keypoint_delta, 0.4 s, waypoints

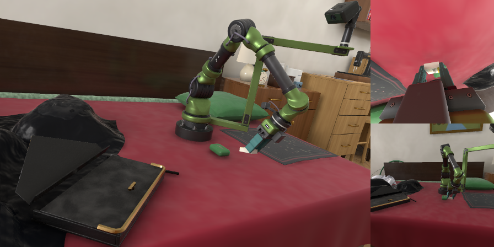R 297 313 876, -40 88 25, -74 -15 -65, 35. Camera 382, 4 28 96, 99 -15 0

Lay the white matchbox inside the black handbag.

R372489502565521448547523504
